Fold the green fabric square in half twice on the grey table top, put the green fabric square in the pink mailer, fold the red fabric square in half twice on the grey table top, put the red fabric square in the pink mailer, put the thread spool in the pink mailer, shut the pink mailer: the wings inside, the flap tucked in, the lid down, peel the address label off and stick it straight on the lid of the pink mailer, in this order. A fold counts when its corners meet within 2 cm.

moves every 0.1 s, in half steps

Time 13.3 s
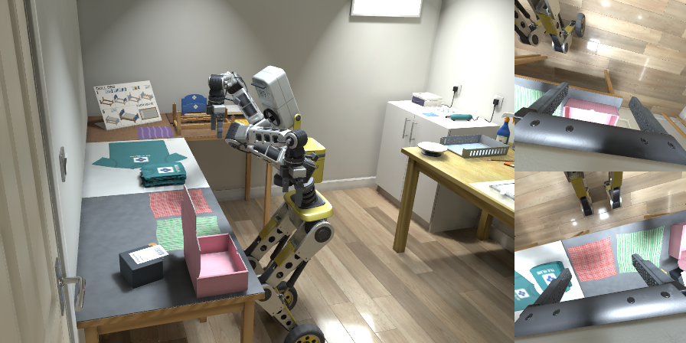C522 R467651726500600500530500405110e479610796 L542674621501600500530499405110e492634671

L532478495494498471500
L559462493490496448500
L580442490487496427495
L584420489484496414500
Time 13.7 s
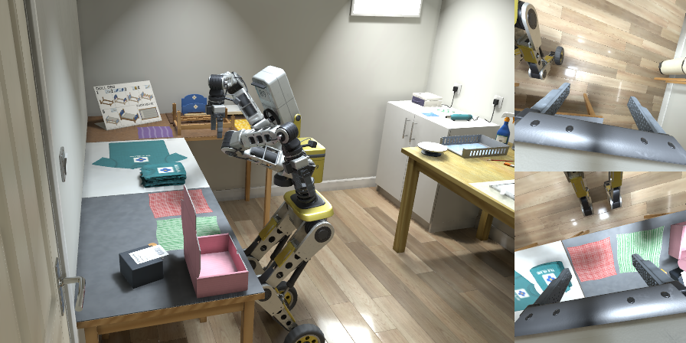C522 R467651726500600500530500405110e479610796 L556663619544590492528478406105e488642671

L578400493483496408495e474578499
L562380498484496407500e481576495
L545362501486496406495e486580488
L523352507487494408500e492578479
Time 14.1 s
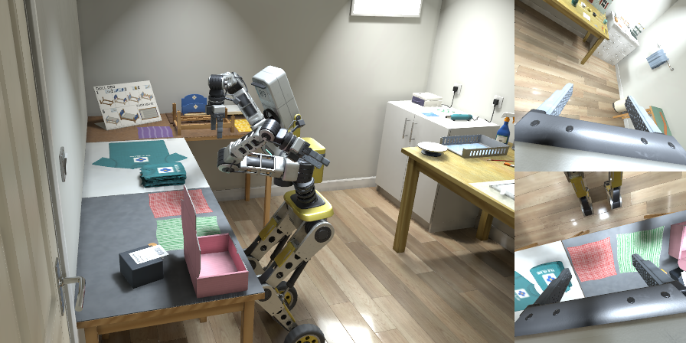C522 R467651726500600500530500405110e479610796 L568636619591540486506454411095e483659670

L502344515488492409494e496580474
L480344521491490410500e505576465
L459346529494486411493e513572455
L441352537497480413500e519568449
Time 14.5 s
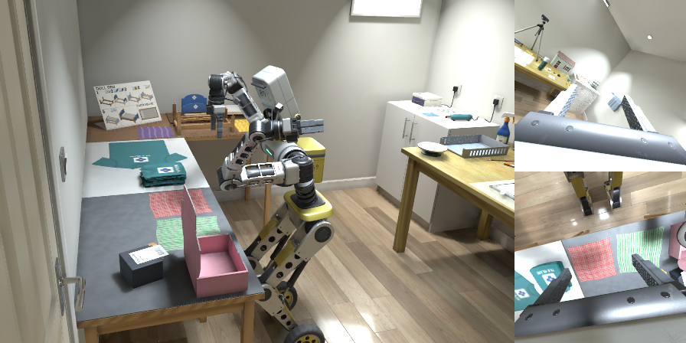C522 R467651726500600500530500405110e479610796 L562603624597475493482453414082e484674663

L428362547498472418492
L416376559497460420500
L408390569495450424490
L404408581490440432500
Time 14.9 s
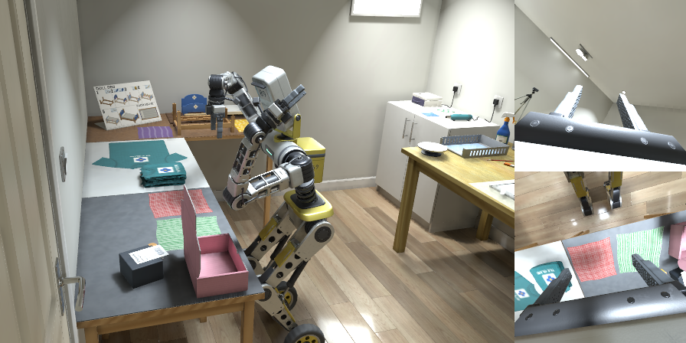C522 R467651726500600500530500405110e479610796 L544577638566427521486461409064e493685646

L403426588485430439490
L401446589480424447500
L399466588477422453492
L396484580471420459500
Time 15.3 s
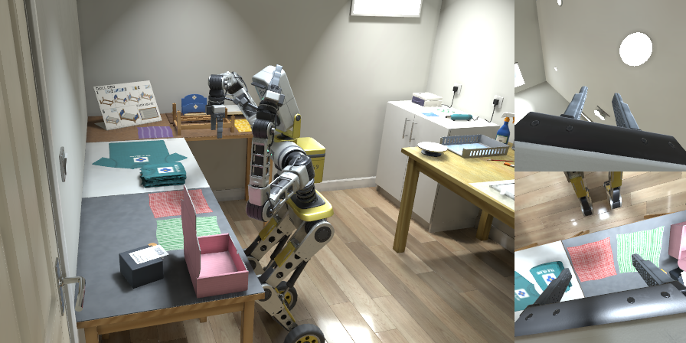C522 R467651726500600500530500405110e479610796 L522567657513418556519446418046e515685622

L394502572466418462491
L393518559462418467500
Re502500499 L394534544458420472495e631422466
L397548526455422475500e606430486
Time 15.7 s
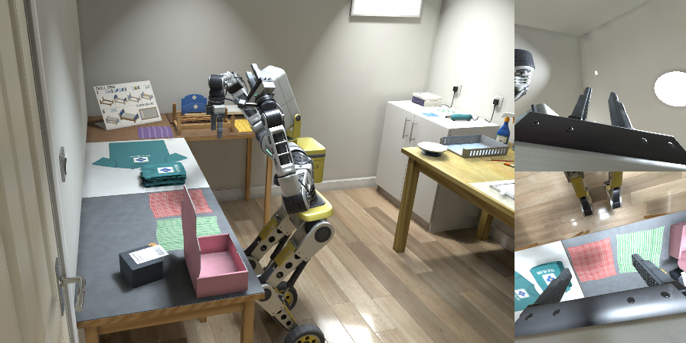C522 R467651726500600500530500405110e479610796 L498572669458440568543420457032e544670609

L402558512452426477500e580438497
L407570497446428479500e548452502
L412580485440430477500
L415590474433436477500
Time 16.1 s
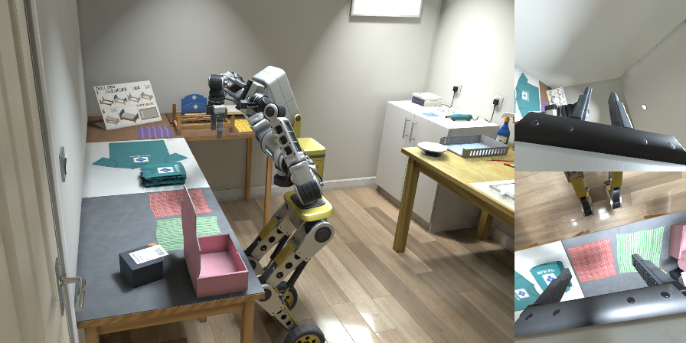C522 R467651726500600500530500405110e479610796 L478587668418477553537408516032e555659609

L422598467428444477497
L433608461425454475500
L444614457420462471500
L454620453418472467500
